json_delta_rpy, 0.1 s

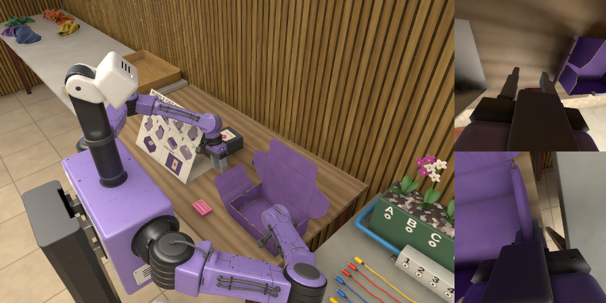R 529 -198 25, 43 2 -90, 4 -100 0, 14. L 509 208 101, 1 -24 -97, 4 -97 24, 45. Base. Camera -69 -674 1043, 44 64 -63, 80 -59 -3

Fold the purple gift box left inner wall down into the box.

{"right": {"grip": 0.12}, "left": {"position": {"x": -0.3, "y": -0.4, "z": 0.2}}}
